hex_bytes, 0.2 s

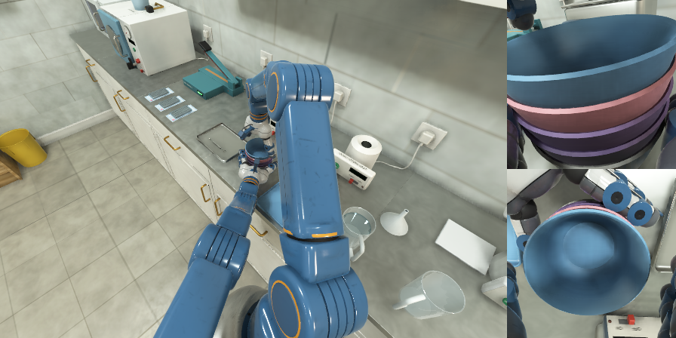R 18 580 624, 0 100 0, -68 0 73, 115, tips 0 -71 116, 15 70 117, -15 71 117. L 17 655 605, 21 11 97, 97 11 -23, 115, tips 0 72 116, 15 -70 118, -16 -71 118. Camera 719, 0 76 65, 100 0 0

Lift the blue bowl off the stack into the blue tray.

8008008008008008000008008008008008008008008008008008008008008008000008008008007F981B80D80A8337FF
